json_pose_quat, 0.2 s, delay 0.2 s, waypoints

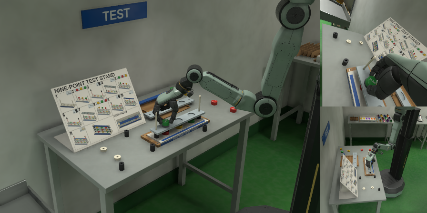R 559 140 93, 0 0 -100, 97 25 0, 28, tips 20 32 148, 30 79 150, 8 78 150, -13 51 68. Base. Camera 25 1521 863, 34 -84 -43, -93 -38 0
{"arm": {"position": [0.559, 0.140, 0.093], "rotation": [0.000, 0.611, 0.791, 0.001], "gripper": 0.028, "thumb": [0.020, 0.032, 0.148], "index": [0.030, 0.079, 0.150], "middle": [0.008, 0.078, 0.150], "ring": [-0.013, 0.051, 0.068]}, "base": [0.000, 0.000, 0.000]}

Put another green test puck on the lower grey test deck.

{"arm": {"position": [0.561, 0.139, 0.089], "rotation": [0.001, 0.607, 0.795, 0.001], "gripper": 0.014, "thumb": [0.020, 0.046, 0.144], "index": [0.030, 0.072, 0.148], "middle": [0.008, 0.071, 0.148]}, "base": [0.000, 0.000, 0.001]}
